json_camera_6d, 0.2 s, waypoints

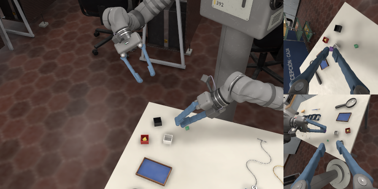R 14 -72 1098, 46 88 -4, -86 46 21, 38. L 143 99 1053, -67 49 56, 73 30 61, 12. Camera 924, -6 -71 -70
{"right": {"position": [0.014, -0.072, 1.098], "rotation": [-0.203, 0.067, -0.977, -0.862, 0.462, 0.211], "gripper": 0.038}, "left": {"position": [0.143, 0.099, 1.053], "rotation": [-0.131, -0.817, 0.562, 0.735, 0.300, 0.608], "gripper": 0.012}}

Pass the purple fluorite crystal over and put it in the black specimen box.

{"right": {"position": [0.021, -0.023, 1.073], "rotation": [-0.421, 0.152, -0.894, -0.790, 0.424, 0.443], "gripper": 0.028}, "left": {"position": [0.136, 0.088, 1.057], "rotation": [-0.408, -0.897, 0.173, 0.602, -0.121, 0.789], "gripper": 0.000}}
